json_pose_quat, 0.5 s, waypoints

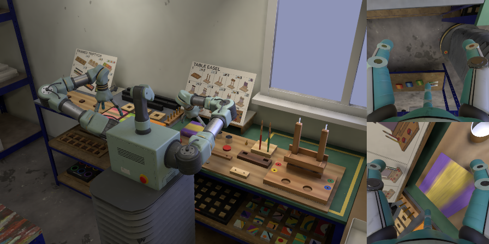R 592 88 97, 59 2 -81, -81 -2 -59, 142, tips 0 -92 141, 80 46 141, -80 46 140. L 243 460 190, 0 0 -100, 48 -88 0, 142, tips 0 82 147, 71 -41 147, -71 -41 147. Base. Camera -944 -886 1131, 71 50 -50, 56 -83 -3
{"right": {"position": [0.592, 0.088, 0.097], "rotation": [0.223, -0.682, 0.663, -0.215], "gripper": 0.142, "thumb": [0.000, -0.092, 0.141], "index": [0.080, 0.046, 0.141], "middle": [-0.080, 0.046, 0.140]}, "left": {"position": [0.243, 0.460, 0.190], "rotation": [0.002, 0.969, 0.246, -0.001], "gripper": 0.142, "thumb": [0.000, 0.082, 0.147], "index": [0.071, -0.041, 0.147], "middle": [-0.071, -0.041, 0.147]}, "base": [0.000, 0.000, 0.000]}

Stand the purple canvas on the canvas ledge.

{"right": {"position": [0.599, 0.087, 0.057], "rotation": [0.259, -0.673, 0.647, -0.248], "thumb": [0.000, -0.091, 0.141], "middle": [-0.080, 0.046, 0.141]}}
